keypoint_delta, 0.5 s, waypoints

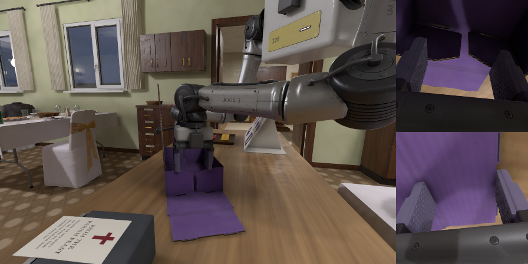R -75 240 815, -4 99 16, -18 -17 97, 72. L -13 177 477, -1 100 -1, 97 2 22, 74. Base. Camera 262, 0 18 98, 100 0 0

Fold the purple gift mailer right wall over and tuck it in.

R514510439478493616487433570 L502510499508498504499502502
